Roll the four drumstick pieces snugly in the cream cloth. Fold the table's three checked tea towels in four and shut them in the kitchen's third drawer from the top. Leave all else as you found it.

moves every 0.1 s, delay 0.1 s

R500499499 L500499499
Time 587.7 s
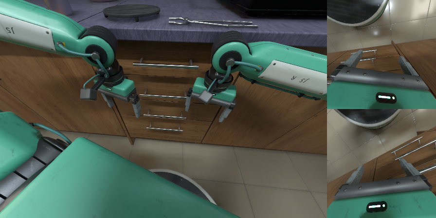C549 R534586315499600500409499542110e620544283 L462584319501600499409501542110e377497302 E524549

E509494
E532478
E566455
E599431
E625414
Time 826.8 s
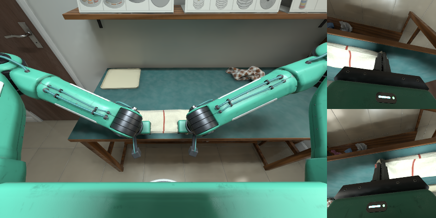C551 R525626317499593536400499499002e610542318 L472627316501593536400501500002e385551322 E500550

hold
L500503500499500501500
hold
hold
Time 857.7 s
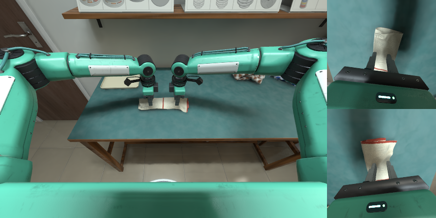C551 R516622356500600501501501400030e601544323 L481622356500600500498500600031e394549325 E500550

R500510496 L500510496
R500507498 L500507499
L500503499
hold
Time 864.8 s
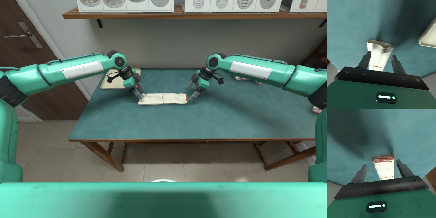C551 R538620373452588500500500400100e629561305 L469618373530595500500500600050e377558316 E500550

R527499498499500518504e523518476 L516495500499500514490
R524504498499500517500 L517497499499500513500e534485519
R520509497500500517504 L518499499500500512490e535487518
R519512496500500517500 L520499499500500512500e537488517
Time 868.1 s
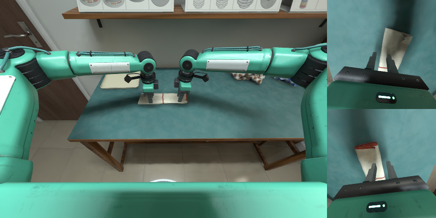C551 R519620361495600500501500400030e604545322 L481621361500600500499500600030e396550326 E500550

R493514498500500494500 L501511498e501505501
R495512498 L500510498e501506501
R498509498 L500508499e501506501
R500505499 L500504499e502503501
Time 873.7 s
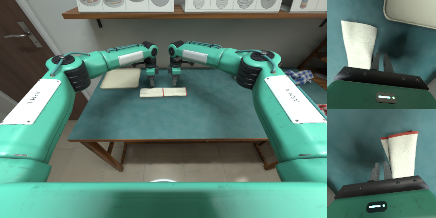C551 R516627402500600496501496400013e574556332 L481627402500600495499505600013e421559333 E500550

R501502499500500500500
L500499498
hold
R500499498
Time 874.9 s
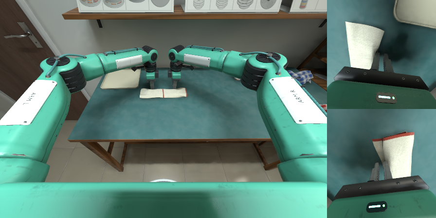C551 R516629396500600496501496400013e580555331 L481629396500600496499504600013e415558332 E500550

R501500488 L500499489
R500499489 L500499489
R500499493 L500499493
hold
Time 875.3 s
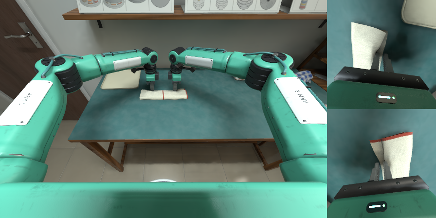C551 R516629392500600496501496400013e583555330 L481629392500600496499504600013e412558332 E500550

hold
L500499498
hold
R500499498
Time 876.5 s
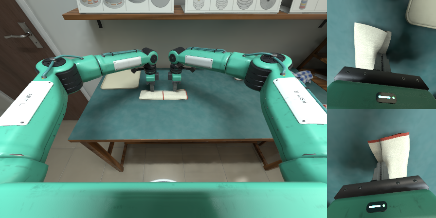C551 R516629390500599489501489401002e581556330 L481629390500599489499511599002e414559332 E500550

R500500497495500500500 L500500496496500500500
R500501498495500500500e487503503 L500501498495500500500
R500502498495500500500 L500502499495500500500e513504503
R500501498496500500500 L500501498495500500500
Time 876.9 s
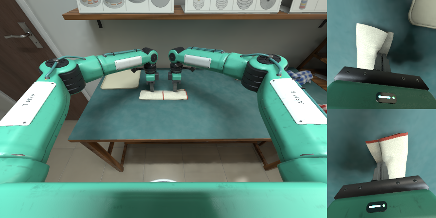C551 R516629389500598482501482402002e578556331 L481629389500598482499518598002e417559333 E500550

R500500498497500500500
L500501498
R500499499
hold
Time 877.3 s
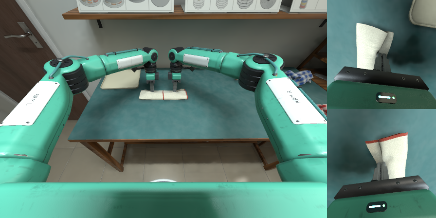C551 R516630389499598479501479402002e577557331 L481629389500598479499521598003e418560333 E500550

R500500499501500500507 L500501498500500500505
R500500498 L500501498501500500500
R501499497502500500503 L500501497502500500506
R501499497 L500501497502500500500
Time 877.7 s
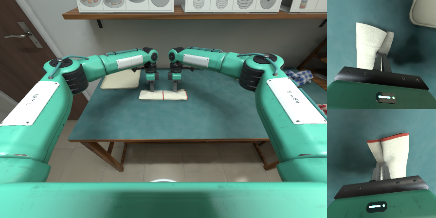C551 R516630389499598480501480402010e578556331 L481629389500598480499520598008e417560333 E500550

R500499497502499500503 L499501497502500500504
R500499497502500499500 L499501496502500500500
R500499497502500499503 L500501496502500500504
R500499497502500500500 L500501496
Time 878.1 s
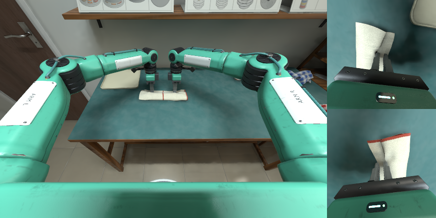C551 R516630388500598483501483402015e579556331 L481629388500599483499517599015e415559332 E500550

R501499497502500501503 L500501497501500500503
L500501497501500500500
R500499497501500500504 L500501497501500500503
L500501496501500500500
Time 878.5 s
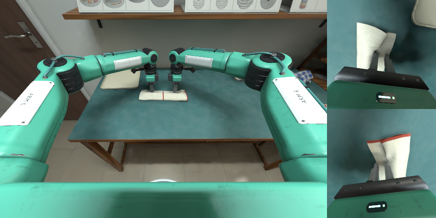C551 R516630387499599485501485401022e581555330 L481629387500599485499515599020e414559332 E500550

R500500497
hold
R500499498501500500500
hold
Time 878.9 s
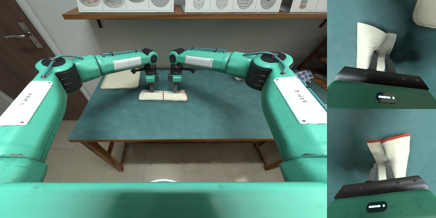C551 R516630387500599486501486401022e582555330 L481629387500599486499514599021e413559332 E500550

hold
hold
R500498499504500500500 L500499497504500500500
R500497498508500500495 L500498497508500500495
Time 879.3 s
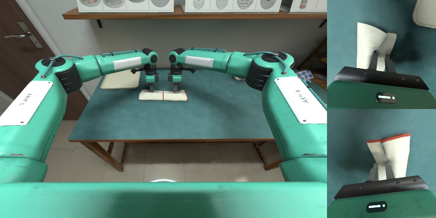C551 R516629387500599488501488401022e583554330 L481629387500599488499512599021e412558331 E500550

R500497496 L500497497
R500498495502500500496 L500498497502500500493
R500499495499500500500 L500499498
R500499495498500500500 L499499497499500500500
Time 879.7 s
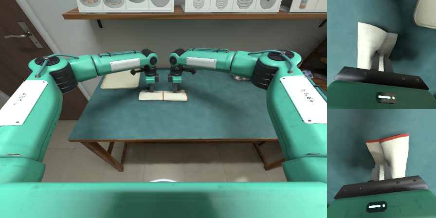C551 R516629386500600493501493400013e586553329 L481629386500600493499507600013e410557331 E500550

R500500495496500500500 L499499497496500500500
R500501497494500500500 L500501498494500500500
R500502499493500500500 L501502499494500500500
R500502499493500500500 L500501499494500500500
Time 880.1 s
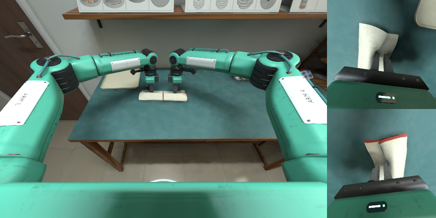C551 R516629385500599487501487401012e583555330 L481629386500599487499513599013e412559332 E500550

hold
R500500498498500500500 L500501498
hold
hold
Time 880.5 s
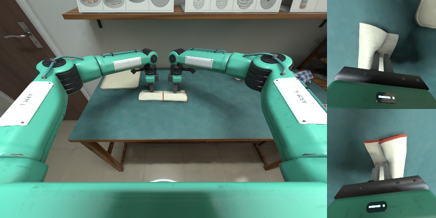C551 R516630385500598481501481402013e582556330 L481629386500599483499517599013e413559332 E500550

hold
R500500498500500500503 L500501498499500500503
R500500497501500500506 L500501498500500500505
hold
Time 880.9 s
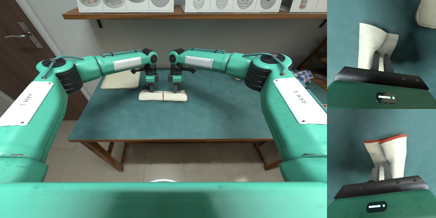C551 R516629384500598482501482402018e582556330 L481629385500599483499517599017e413559332 E500550

R500500498501500500500 L500501499
L500501498
R500500497501500500504 L500501498501500500504
L500501498
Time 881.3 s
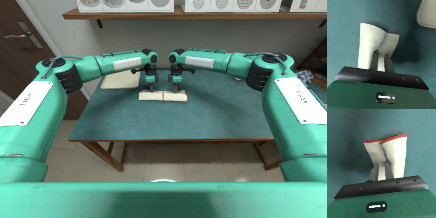C551 R516629384500598483501483402022e583556330 L481629385500599483499517599020e413559332 E500550

R500500498 L500501498
R500500498
R500500497501500500504 L500501498500499500504
L500501497
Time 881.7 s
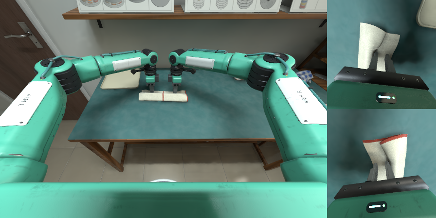C551 R516629384500599484501484401025e584555330 L481629385500599484499516599024e412559332 E500550

R501500497 L500501497501500500500
R500500497
hold
hold
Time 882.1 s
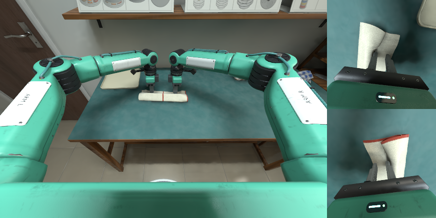C551 R516629383500599484501484401026e584555330 L481629385500599485499515599024e412559332 E500550

R500498499501499500500 L500499499501500500500
R500496500503499500500 L500497500502500500497
R500494501503500500497 L500495501503500500500
R500491502503500500514 L500491501503500500518e501493500
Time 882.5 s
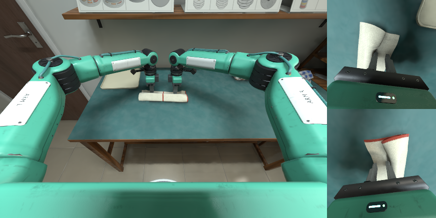C551 R516628383500599487501487401023e585554329 L481628385500599487499513599021e411558331 E500550

R500478501504500500500e502486498 L500478500504500500500e498485499
R500465497506500500540 L500465497506500500540
R501465487506500500530 L500466486506500500530
R501478476505500500539 L500477477505500500540
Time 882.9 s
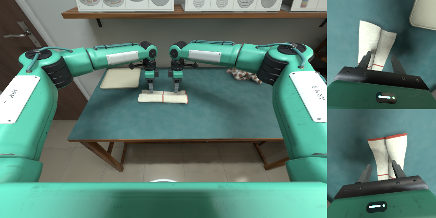C551 R516617382500600494502494400070e589546328 L481617383500600494499506600070e407550330 E500550

R501485472504500500500 L500484474504500500500
R500487473504500500500e514487493 L501486475504500500500
R499491483 L500491483
R500496493
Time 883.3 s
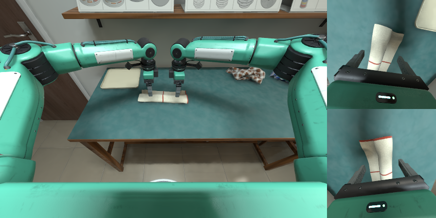C551 R516611372500600500501500400100e596541325 L481611374500600500499500600100e400546328 E500550

L500500499
L501500500500500500500
hold
hold
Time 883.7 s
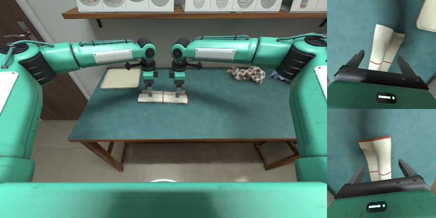C551 R516611372500600500501500400100e596541324 L481611374500600500499500600100e400546327 E500550

hold
R500506490500500500465 L500506491500500500465
R500513481500500500460 L500513483500500500460e494504498
R500516477500500500460 L500516478500500500460e493506498
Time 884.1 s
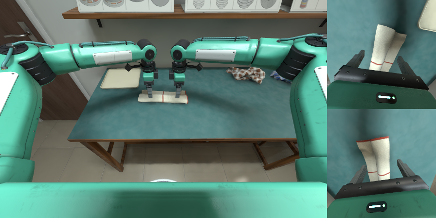C551 R516614368500600500502500400071e597542324 L481614370500600500499500600077e399547327 E500550

R500516479500500500460 L500515480500500500460e495507499
R501517484 L500517485500500500471e498507500
R500518490 L500518491
R500513496 L500513496
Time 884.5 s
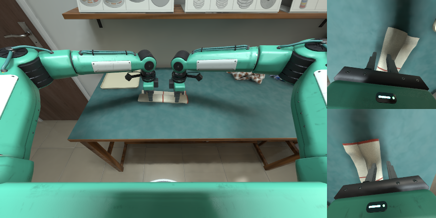C551 R516621362500600500502500400031e599545324 L481621364500600500499500600030e397549327 E500550

R500508498 L500508498
R500505499 L500505499
R500505499 L500504499
L500502499
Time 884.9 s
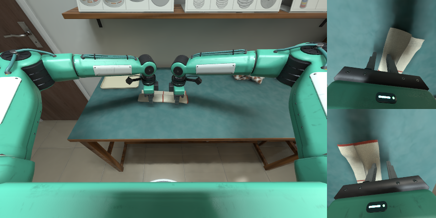C551 R516624362500600500502500400031e599546324 L481624364500600500499500600030e397551327 E500550

hold
hold
hold
hold
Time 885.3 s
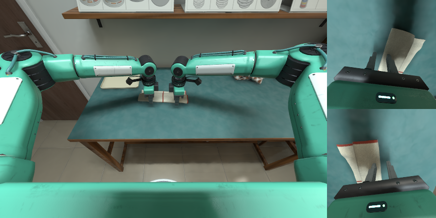C551 R516625362500600500502500400031e599547324 L481625364500600500499500600030e397551327 E500550

R500501499 L500501500
R500502500 L500502500
hold
hold
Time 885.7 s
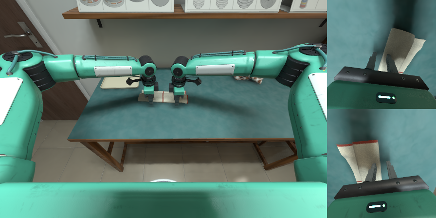C551 R516625362500600500502500400031e599547324 L481625364500600500499500600030e397552327 E500550

hold
R500501504 L500500505
R500501510 L500500510
R500501513500500500500 L500500512
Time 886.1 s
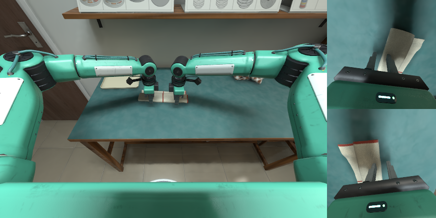C551 R516625364500600500501500400031e598547325 L481625367500600500499500600030e398552328 E500550

R500500512 L499501513
R500500512 L499500512
R500501512 L499501511
R500501507e495501502 L500501507
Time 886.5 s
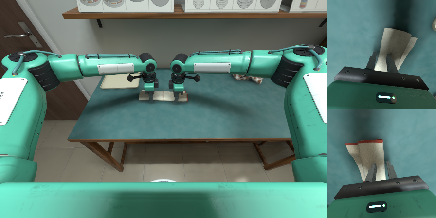C551 R516625370500600500501500400030e596548326 L481625372500600500499500600030e400553328 E500550

Re497499501
hold
hold
R499500504 L499500505
